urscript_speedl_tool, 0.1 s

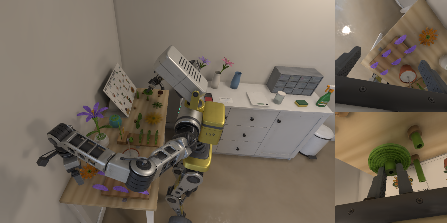R -135 961 1367, -54 83 18, -31 0 -95, 20. L -331 681 402, 0 100 0, -45 0 89, 110. Base. Camera 1031, 3 66 75, 100 -4 0

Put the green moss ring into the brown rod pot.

speedl(in_tool([-0.058, 0.156, -0.153, -0.32, 0.09, -0.47]), a=5) # right
rq_move(209) # right
speedl(in_tool([0.000, 0.000, 0.000, 0.00, 0.00, 0.00]), a=5) # left
rq_move(0) # left
set_base([0.000, 0.000, 0.00])
